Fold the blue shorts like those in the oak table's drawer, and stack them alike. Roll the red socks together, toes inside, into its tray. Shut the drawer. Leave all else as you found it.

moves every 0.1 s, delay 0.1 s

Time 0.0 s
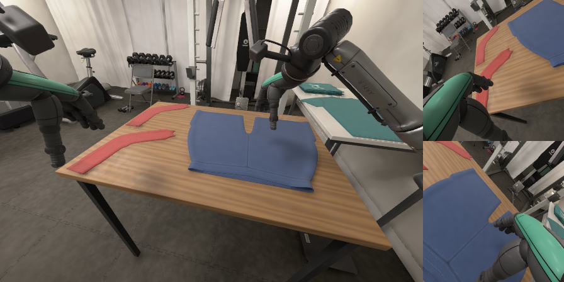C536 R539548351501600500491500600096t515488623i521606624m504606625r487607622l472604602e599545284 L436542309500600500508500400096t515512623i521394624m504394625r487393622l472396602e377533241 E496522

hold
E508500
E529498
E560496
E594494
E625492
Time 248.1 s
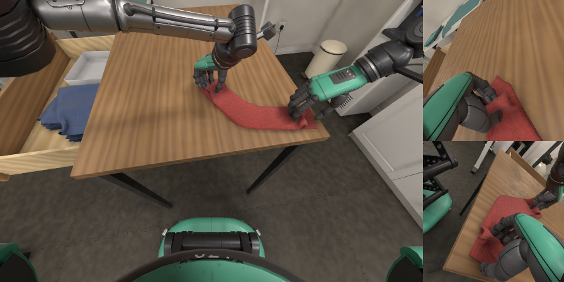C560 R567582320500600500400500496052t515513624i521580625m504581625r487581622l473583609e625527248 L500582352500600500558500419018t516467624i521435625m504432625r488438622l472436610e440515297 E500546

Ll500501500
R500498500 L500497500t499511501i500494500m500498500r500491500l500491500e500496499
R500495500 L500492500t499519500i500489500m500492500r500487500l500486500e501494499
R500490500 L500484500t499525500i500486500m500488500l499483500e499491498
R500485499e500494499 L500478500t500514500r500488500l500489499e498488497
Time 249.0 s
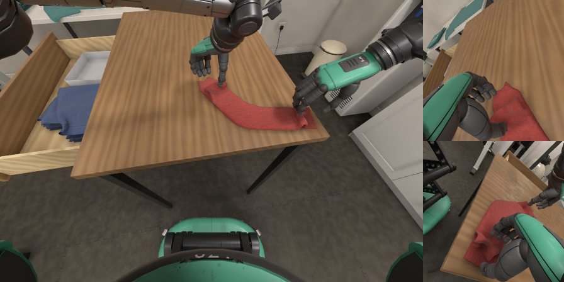C560 R567571320500600500400500498052t515513624i521580625m504581625r487581622l473583609e625525248 L497568351500600500558500419053t515488624i521420625m504420625r488419622l472417609e436509295 E500546

R496477506500504500500 L474479489t500499500
R494477508500505500500 L468481487500501500500
R493478510500505500500 L465483486e464490486
R492480512500505500500 L464485485e465491485
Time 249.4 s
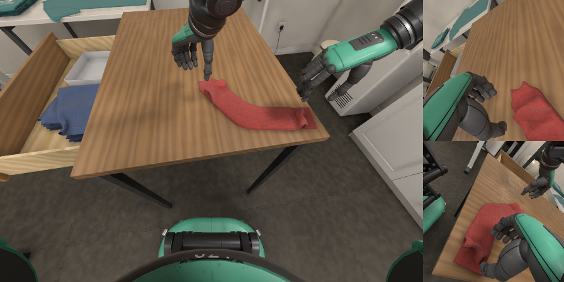C560 R565563323500600500400500504052t515513624i521580625m504581625r487581622l473583609e624523250 L486562346500600501558500418052t515487624i521420625m504420625r488419622l472417609e423505291 E500546

R492483513500505500500 L465489485e467493484
R492485513500505500500 L468491487500501500500
R492488513500506500500 L469494488499502501500
R490488515500506500500 L469494488499503501500
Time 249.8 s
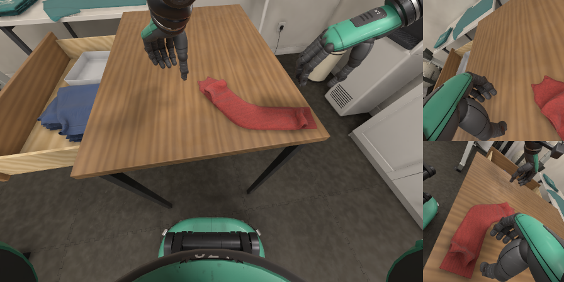C560 R562557328500600500401500511052t515513624i521580625m504581625r487581622l473583609e623520254 L473558341500600501556500417052t515487624i521420625m504420625r488419622l472417609e410503284 E500546

R488490516500506500500 L469495488499503500500
R487491517500507500500e493490514 L468495488500503500500
R487492517500507500500 L469496489500503500500
R488493516501506500500 L472498489500503500500
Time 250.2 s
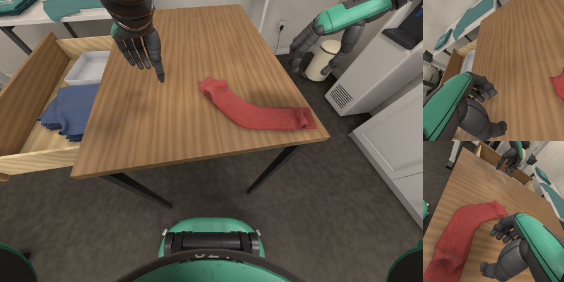C560 R556553336500600500402500522052t515513624i521580625m504581625r487581622l473583609e619517260 L459556335500600501552500415052t515487624i521420625m504420625r488419622l472417609e398505276 E500546

R490496514501504500500 L477499491500503500500
R492497511500503500500 L482499494
R494499507500502500500 L488499496
hold
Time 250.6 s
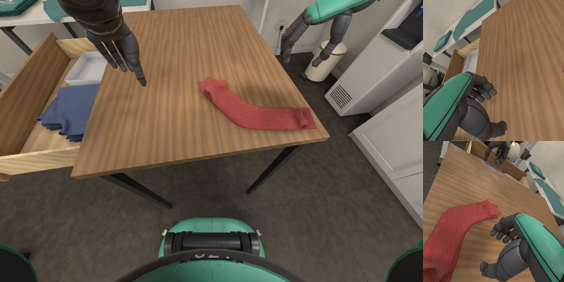C560 R553552340500600500403500525052t515513624i521580625m504581625r487581622l473583609e617516264 L453556332501600501550500414052t515487624i521420625m504420625r488419622l472417609e391507269 E500546

hold
hold
hold
hold
R495500502500502499500t500505500i500495500m500495500r500495500l500496500
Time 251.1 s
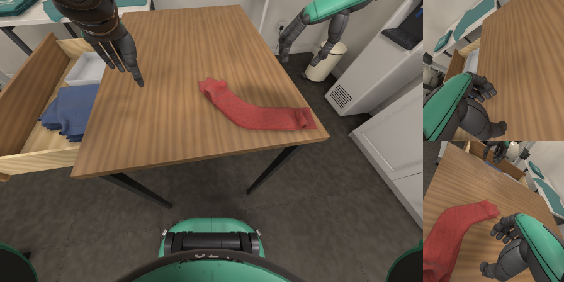C560 R553552340500600500403500525052t515513624i521580625m504581625r487581622l473583609e617516264 L453556332500600500550500414052t515487624i521420625m504420625r488419622l472417609e390508269 E500546

R489500504500504499500
R482500507499506499500t500505500i500495500r500495500l499496500
R477501509499508499500t500504500i500498500m500499500l499497500
R473502511499510498500t501516497i500492499m500496499e487490512
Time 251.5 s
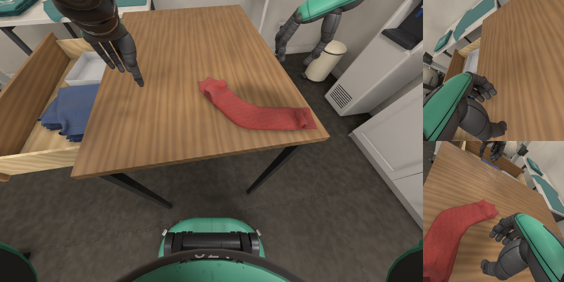C560 R547552342501600499405501531042t515518624i521575625m504576625r487575622l473578609e614514267 L453556332500600500550500414052t515487624i521420625m504420625r488419622l472417609e390508269 E500546

R470504511499510498500t500502500i500499500m500499500l500499500e486489514
R469504511499511498500t499497500i500501500m500499500e484489516 Le502495499
R469506512499511498500e483491516
R469505512500511498500t500496501
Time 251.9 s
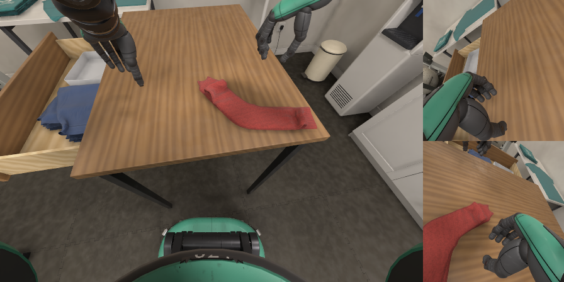C560 R534554347504600497412505547038t515521624i521574625m504574625r487575622l472577609e608510274 L453556332500600501551500414052t515487624i521420625m504420625r488419622l472417609e391506269 E500546

R469507511500511498500
R469508511500511499500
R469508511499512499500
R470508511499511498500e473488516
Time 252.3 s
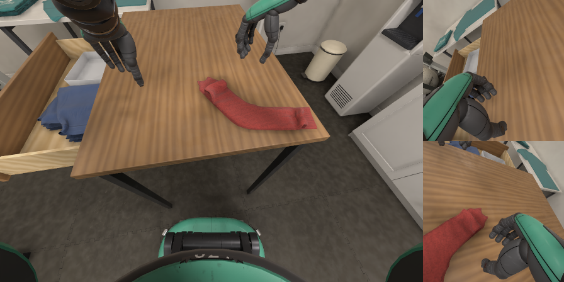C560 R521558351505600495420507560040t515519625i521574625m504574625r487575622l472577609e599507281 L453556332500600501550500414052t515487624i521420625m504420625r488419622l472417609e391506269 E500546

R470508511499511498500
R470509511498510497500
R470510510497509497500
R471513510497509497500
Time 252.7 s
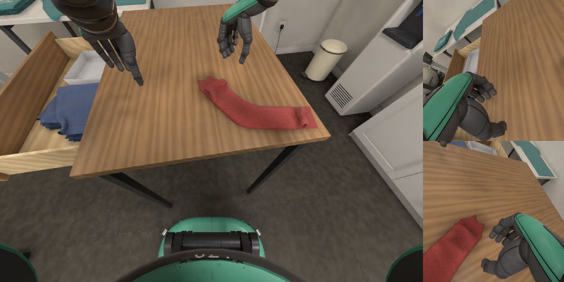C560 R509561355508599491430512570040t515519625i521574625m504574625r487575622l472577609e586503287 L453555332500600501550500414052t515487624i521420625m504420625r488419622l472417609e391506269 E500546

R472514510497509497500
R474514509497508497500
R477513508497507497500
R482511506498506497500e474501507
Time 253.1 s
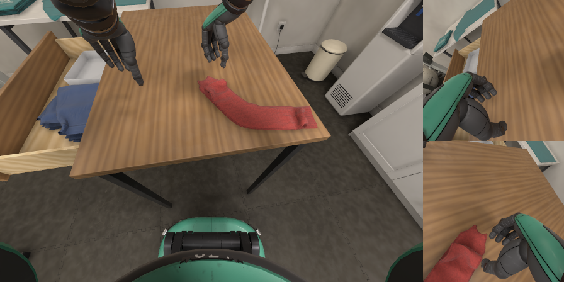C560 R499567359511598485439519577040t515519625i521574625m504574625r487575622l472577609e573504293 L453556332500600500550500414052t515487624i521420625m504420625r488419622l472417609e391506269 E500546

R487508504499504498500e481500504
R493503502
R498501500
hold
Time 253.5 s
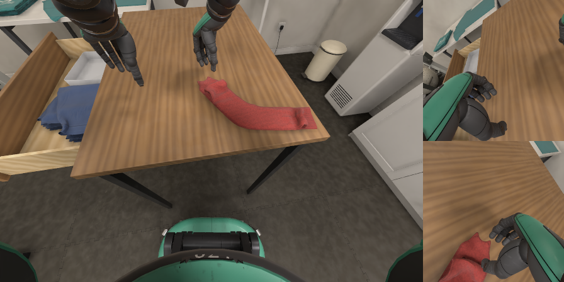C560 R495570360513598483442521579040t515519625i521574625m504574625r487575622l472577609e568505294 L453556332500600500550500414052t515487624i521420625m504420625r488419622l472417609e391506269 E500546

hold
hold
R501500498t500494500i500506501m500505501r500505500l500506500
R503502495501501501500t500492500i500508501m500507501r500508500
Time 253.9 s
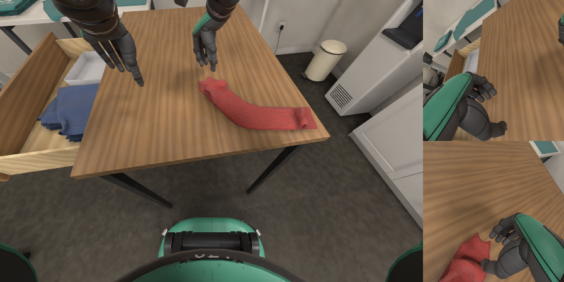C560 R495569360512598484442521579042t515518625i521575625m504575625r487576622l472578609e568505294 L453556332500600500550500414052t515487624i521420625m504420625r488419622l472417609e391506269 E500546

R505503492502501502500i500506500l500506500
R506504490503500502500r500503500
R505505490503500502500
R505506490503500502500
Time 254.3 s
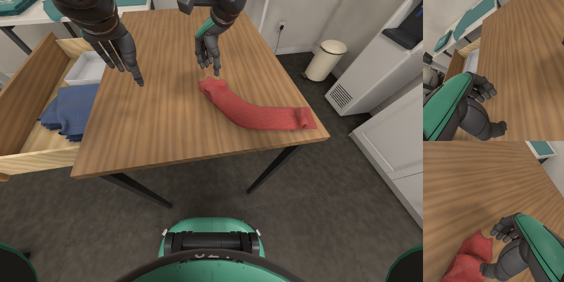C560 R497572356509599488442515580054t515512625i521581625m504581626r487582622l472584609e574503292 L453556332500600500550500414052t515487624i521420625m504420625r488419622l472417609e390506269 E500546

R504507492503500502500
R504507493503500502500
R503508494503500502500
R503508495503500503500
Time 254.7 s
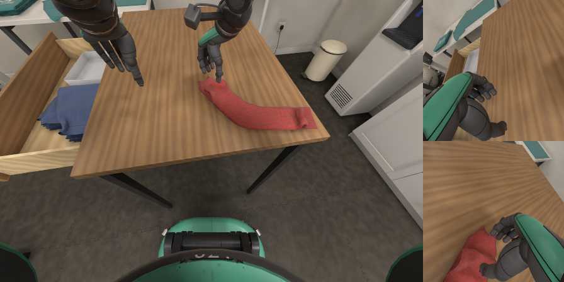C560 R499574354507599491442511580054t515512625i521581625m504581626r487582622l472584609e578503290 L453556332500600500550500414052t515487624i521420625m504420625r488419622l472417609e391506269 E500546

R502509496504500503500e507499497
R502509497504500503500e506498497
R502510498503500502500e502499499
R501509499502500501500
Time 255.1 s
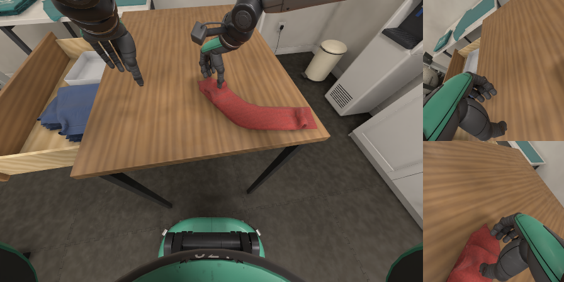C560 R499579353502600496441504581054t515512625i521581625m504581626r487582622l472584609e581503289 L453556332500600501550500414052t515487624i521420625m504420625r488419622l472417609e391506269 E500546

R500511499
R500509500
R500508500
R500506500
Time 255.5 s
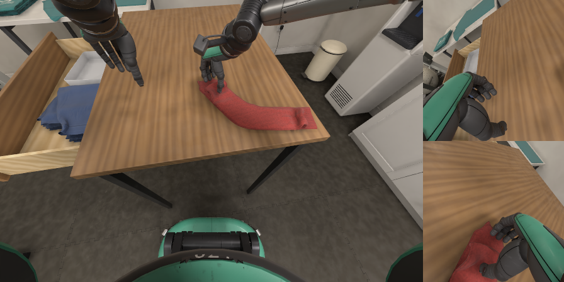C560 R499582352502600497441504581054t515512625i521581625m504581626r487582622l472584609e581504290 L453556332500600500550500414052t515487624i521420625m504420625r488419622l472417609e391506269 E500546

R500504500
hold
hold
Rm500501500
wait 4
R501501499t500505500i500495500m500495500r500495500l500495500
R502502498
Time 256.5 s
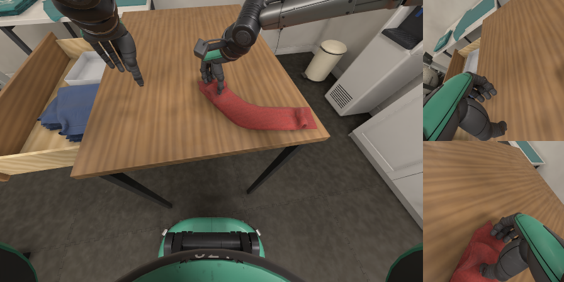C560 R499583353502600497441504581053t515512625i521580625m504581626r487581622l472583609e581504290 L453556332500600500550500414052t515487624i521420625m504420625r488419622l472417609e391506269 E500546

R502501497t500505500i500495500m500495500r500495500l500496500
R502501497500500500500t500505500i500495500m500495500r500495500l500496500
R502501497i500495500m500495500r500495500l500495500
R502501497t500505500i500495500m500495500r500495500
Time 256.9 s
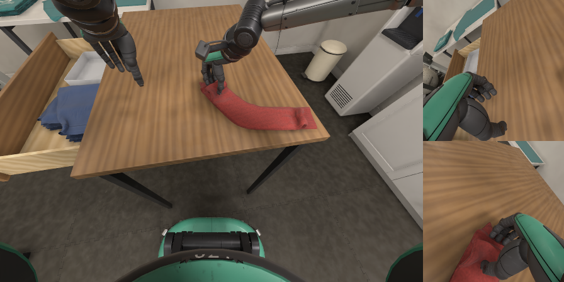C560 R500583352502600497441503581041t515518625i521574625m504574625r487574622l472577609e582504290 L453556332500600500550500414052t515487624i521420625m504420625r488419622l472417609e391506269 E500546

R502501497t500505500i500495500m500495500r500495500l500496500
R502501497t500505500i500495500m500495500r500495500l500495500
R503501497t500505500i500495500m500495500r500495500l500495500
R503501497t500506500i500495500m500495500r500495500l500495500
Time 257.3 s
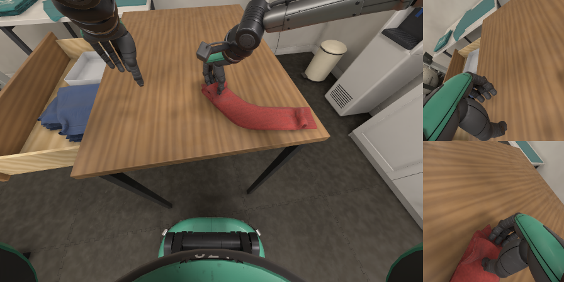C560 R501583350502600497441504581030t515523625i521568625m504568625r487568622l472571609e583504289 L453556332500600500550500414052t515487624i521420625m504420625r488419622l472417609e391506269 E500546

R502501497t500506500i500495500m500495500r500495500l500495500
R502501497t500506500i500495500m500495500r500494500l500495500
R502501498t500506500i500494500m500495500r500494500l500495500
R502501498t500506500i500494500m500495500r500494500l500495500
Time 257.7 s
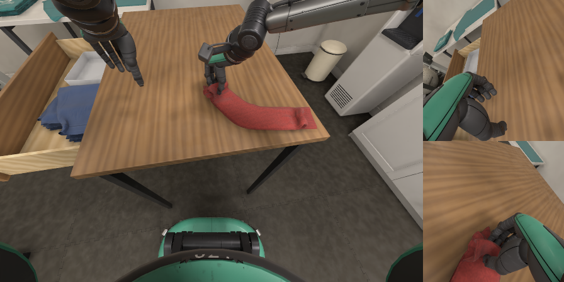C560 R502583349502600497441504581017t515529625i521561626m504561626r487560622l473564609e584503289 L453556332500600501550500414052t515487624i521420625m504420625r488419622l472417609e391506269 E500546

R502501498t500507500i500494500m500494500r500494500l500495500
R502501497t500508499i500494500m500494500r500494500l500494500
R502502497t500508499i500494500m500494500r500494500l500494500
R502502497t499508499i500493499m500494499r500494500l500494500
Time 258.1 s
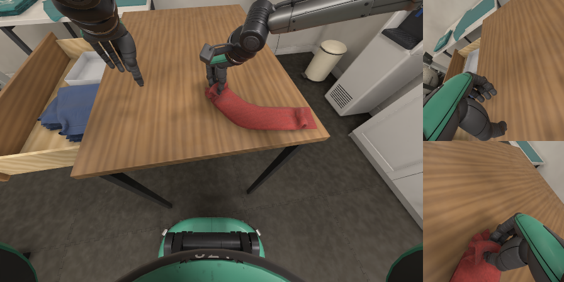C560 R502583348502600497441504581006t516534625i521556626m504556626r487554622l472558609e585503288 L453556332500600500550500414052t515487624i521420625m504420625r488419622l472417609e391506269 E500546

R502502498t499505499i500492498m500493499r500494499l500494500
R502502498t499502499i500492498m500493499r500495499l500494500
Ri499497499m500493499l500495500
R501502498t500513497i499494498m500497498
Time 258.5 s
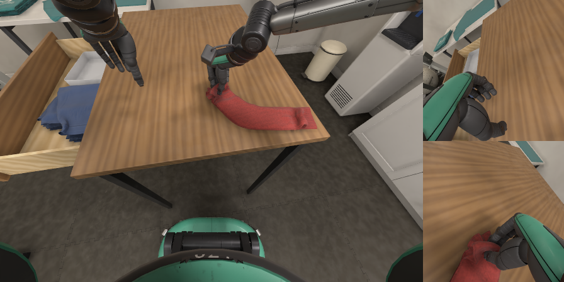C560 R503583348502600497441504581003t516533625i521552626m504550627r487548621l472550610e585503288 L453556332500600500550500414052t515487624i521420625m504420625r488419622l472417609e391506269 E500546

Rt502530489i498486494m501494496
Rt505543478i498478489m501490493
Rt506545474i497474487m501487492
hold
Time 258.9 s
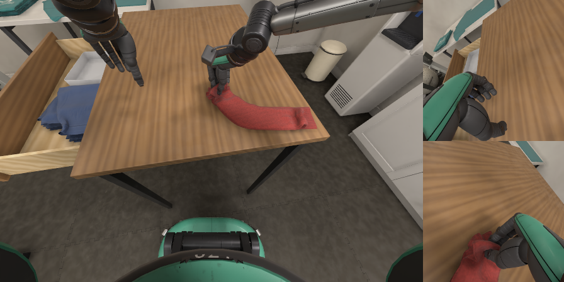C560 R503583347502600497441504581000t516538625i521554626m504552626r487548621l472549610e585503288 L453556332500600501550500414052t515487624i521420625m504420625r488419622l472417609e391506269 E500546

hold
hold
R500500500502500501500
R500499499503500503500
R501498499505500504500
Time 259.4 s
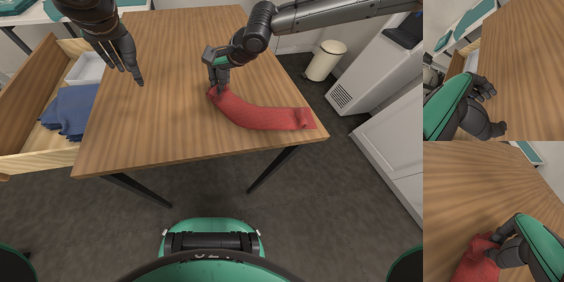C560 R503583347501600499441502581000t516539624i521554627m505552626r487548621l472549610e586503287 L453556332500600500550500414052t515487624i521420625m504420625r488419622l472417609e391506269 E500546

R502497499507500505500
R502496498509500506500e517509494
R502495497510500507500e522515493
R502495497510500507500
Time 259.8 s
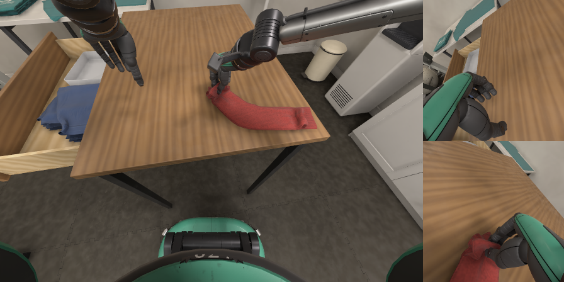C560 R504581347494599509441489580000t516539624i522554627m506552626r487547621l472549610e593506285 L453556332500600500550500414052t515487624i521420625m504420625r488419622l472417609e391506269 E500546

R502495497510500507500
R502497497510500507500
R503498497510500507500
R503499496511500507500
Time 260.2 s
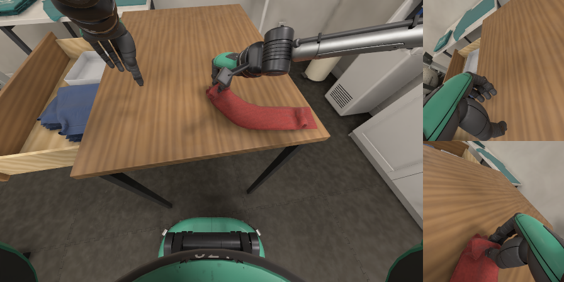C560 R504579346482595524444470577000t516539624i522555627m506552626r487547621l472549610e601513282 L453556332500600500550500414052t515487624i521420625m504420625r488419622l472417609e391506269 E500546

R504499496511500507500
R504499496511500507500
R504499496510500507500
R503500495510500507500
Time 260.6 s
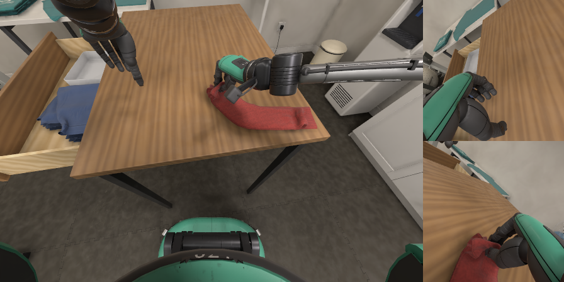C560 R505579345474590536447455572000t516540624i522555627m506552626r487547621l472549610e608524277 L453556332500600500550500414052t515487624i521420625m504420625r488419622l472417609e390506269 E500546

R503501495511500508500
R504502495511500508500
R504502495510500507500t505541476
R504502495510500507500
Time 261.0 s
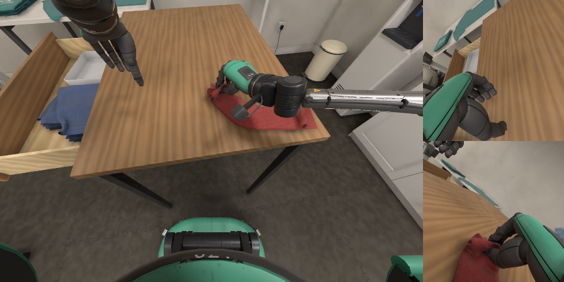C560 R506578344465580548453440565000t516540624i522555627m506553626r487547621l472549610e612535272 L453556332500600500550500414052t515487624i521420625m504420625r488419622l472417609e390506269 E500546

R503503495510500507500
R504504496510500506500
R503503496509500505500
R503503497507500504500
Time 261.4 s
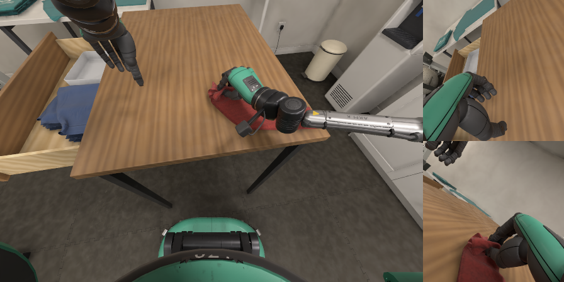C560 R507579342458569558459428556000t516540624i522555627m506553626r487547621l472549610e614543267 L453556332500600500550500414052t515487624i521420625m504420625r488419622l472417609e391506269 E500546

R501502497505499503500
R501501499
R500500500501500501500
R500500500
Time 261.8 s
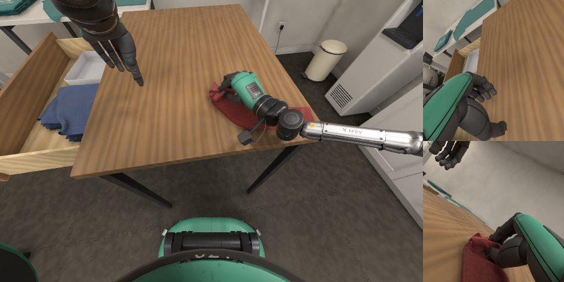C560 R508579342455564562462423552000t516540624i522556627m506553626r487547621l472549610e615546266 L453556332500600500550500414052t515487624i521420625m504420625r488419622l472417609e391506269 E500546

hold
hold
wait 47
R501499498
R502499497
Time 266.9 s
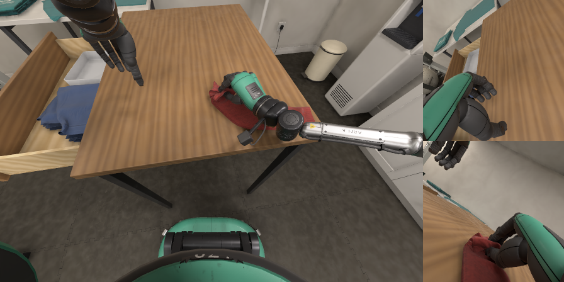C560 R508579341455564562462423552000t516541624i522556627m506553626r487547621l472549610e615546265 L453556332500600500550500414052t515487624i521420625m504420625r488419622l472417609e391506269 E500546

R503499496
R503499496
R503499496
R503500496
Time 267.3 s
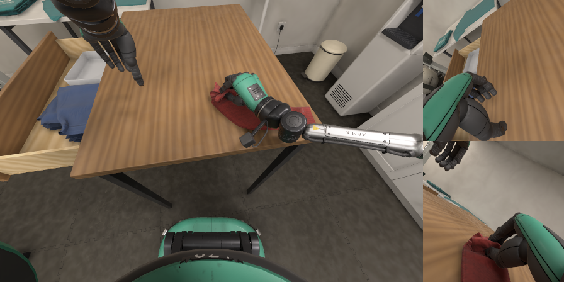C560 R509579340455564562462423552000t516541624i522556627m506553626r487547621l472549610e616546264 L453556332500600500550500414052t515487624i521420625m504420625r488419622l472417609e391506269 E500546

R502500497
hold
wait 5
Rt504536479i497474488m499487493r500501500l500501500
R500499499t502520490i498486493m499496496r500506501l500505500
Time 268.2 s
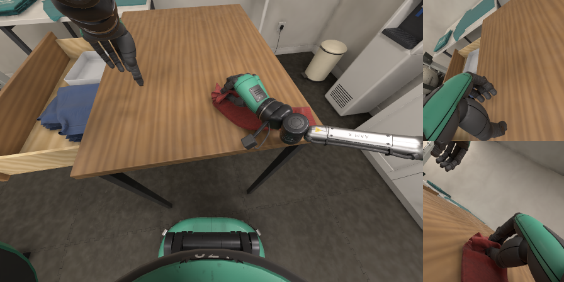C560 R509579339455564562462423552000t516541624i522556627m504553626r487548621l472549610e616546263 L453556332500600500550500414052t515487624i521420625m504420625r488419622l472417609e391506269 E500546

Rt500499499i499501498m500505499r500508500l499512500
Rt499491501i499506499m502510500r500512500l499516501
Rt499489501i500505498m501509500l500510500
Rt499490501m500506500r500506500
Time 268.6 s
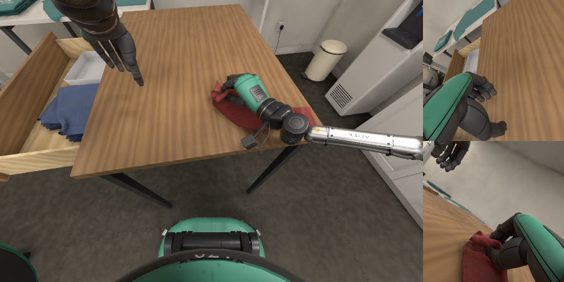C560 R509579339455564562462423552007t515537624i521560626m504559625r487558621l472563610e616546263 L453556332500600500550500414052t515487624i521420625m504420625r488419622l472417609e391506269 E500546

Rt500496501i500501500m500502500
Rm500499500
Rt501505499m500499500r500497500l500496500
Rt501512497i500496499m500497499r500496500l500495500
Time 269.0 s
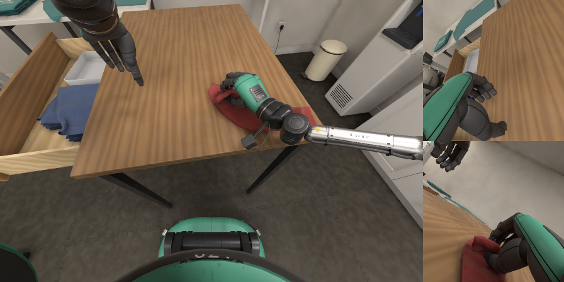C560 R509579339455564562462423552015t515532625i521562625m504562625r487561621l472564610e616546263 L453556332500600500550500414052t515487624i521420625m504420625r488419622l472417609e391506269 E500546

R501499499t501512497i500496498m500497499
Rt500506499i500498499m500498500
Rt500499500r500498500l500499500
R500499499i500501500l500499500
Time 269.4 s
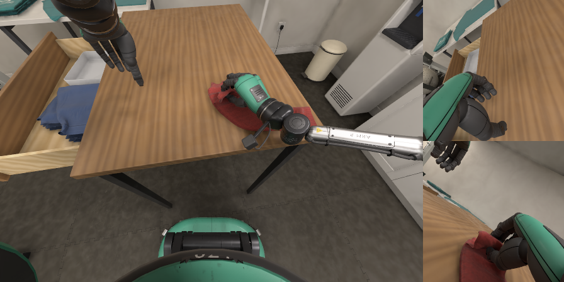C560 R510579339455564562462423552004t516540623i521560624m504559625r487557621l473559610e617545263 L453556332500600500550500414052t515487624i521420625m504420625r488419622l472417609e391506269 E500546

Rt500497501
Rl500499500
Rt499498501i500501501m500501500
Rt499498501
hold
Rr500499500
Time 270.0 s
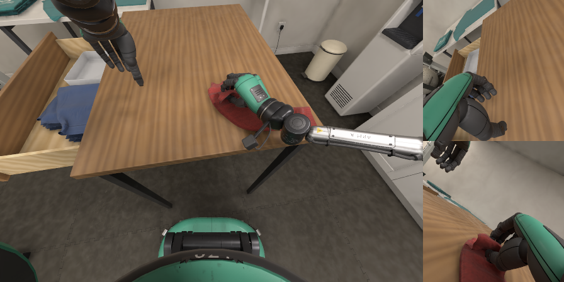C560 R510579339455564562462423552009t515536624i521561625m504560625r487555621l473558610e617545263 L453556332500600500550500414052t515487624i521420625m504420625r488419622l472417609e391506269 E500546

Ri500499500m500499500l500499500
R501499499
R502499498498500499500
R503499496497500498500t500501500
R504499493496500497500
R506499490494500496500
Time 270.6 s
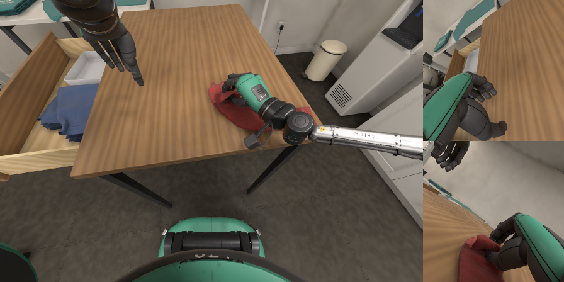C560 R511579337457567560460426554008t515537624i521560625m504559625r487555621l473557610e618544262 L453556332500600500550500414052t515487624i521420625m504420625r488419622l472417609e391506269 E500546

R508498489493500495500r500499500l500499500
R508497488492500495500e506481494
R509494487490500494500
R508491488490500493500
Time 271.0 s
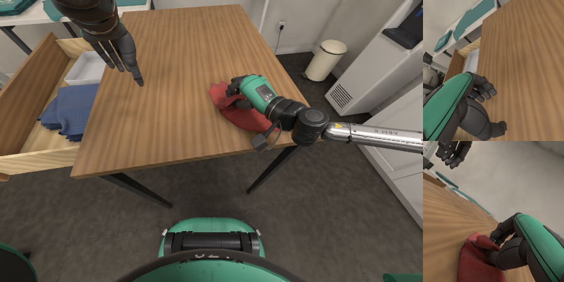C560 R514578333462576552455436562008t515537624i521560625m504559625r487554621l473556610e620537259 L453556332500600501550500414052t515487624i521420625m504420625r488419622l472417609e391506269 E500546

R505490491490500493500
R502489496490500493500
R500487500489500493500
R498486502489500493500
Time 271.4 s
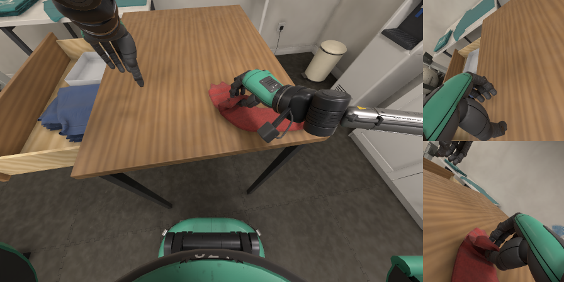C560 R516574330472587539448452571008t515537624i521560625m504559625r487554621l473556609e621529260 L453556332500600500550500414052t515487624i521420625m504420625r488419622l472417609e391506269 E500546

R497485502489500493500
R497486502489500493500
R497487503489500493500
R496489503489500493500e488477514
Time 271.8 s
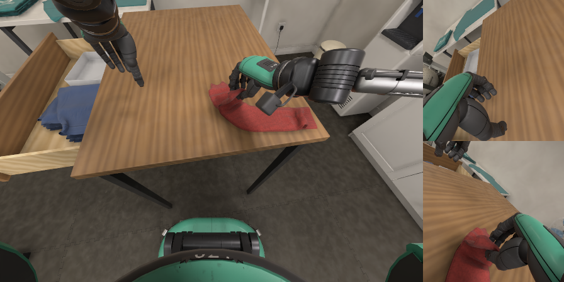C560 R516569331480594528445466576008t515537624i521560625m504559625r487554621l473556609e617520265 L453556333500600500550500414052t515487624i521420625m504420625r488419622l472417609e391506269 E500546

R496492503490500493500e487477514
R496495504490500493500
R496496505489500493500
R496497505489500493500
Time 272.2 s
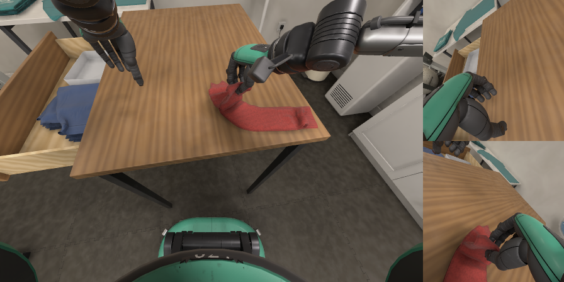C560 R515567332491599512442485580008t515537624i521560625m504559625r487554621l473556609e611512270 L453556332500600500550500414052t515487624i521420625m504420625r488419622l472417609e391506269 E500546

R496499505490500493500
R495500505490500493500
R495499507490500493500
R494499508490500493500
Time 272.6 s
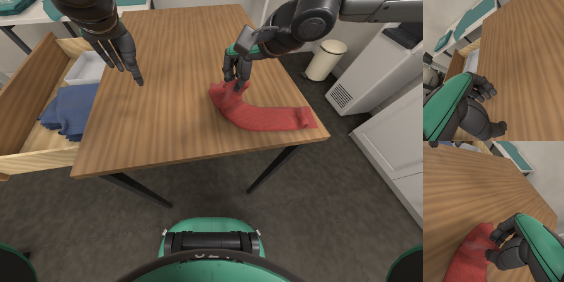C560 R513567334502600498441503581008t515537624i521560625m504559625r487554621l473556609e604508276 L453556332500600500550500414052t515487624i521420625m504420625r488419622l472417609e391506269 E500546

R494499508490500493500
R494499507490500493500
R494499508491500493500e477492514
R494500508491500494500
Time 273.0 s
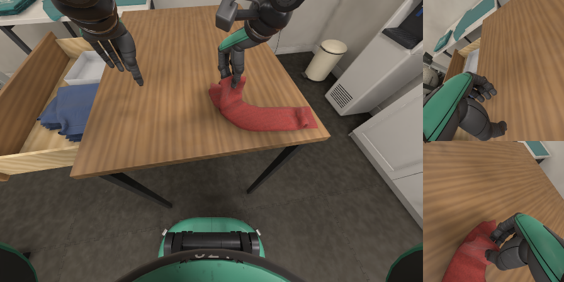C560 R511567337512598484442520579008t515537624i521560625m504559625r487554621l473556609e595505283 L453556332500600500550500414052t515487624i521420625m504420625r488419622l472417609e391506269 E500546

R495500507493500495500
R495500506494500496500
R496500505495500496500
R497500503496500497500
